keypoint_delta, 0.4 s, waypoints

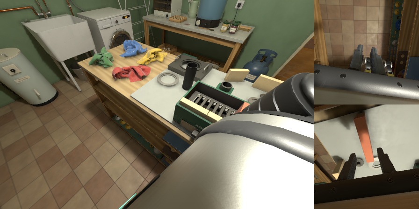R 648 334 321, -9 99 7, -63 0 -77, 46. L -415 185 60, -16 96 21, 78 0 62, 18. Base. Head -38 50. Camera 473, 0 76 64, 100 0 0

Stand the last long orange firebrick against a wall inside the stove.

R507502494499500499498500500 L500500500 B500500500
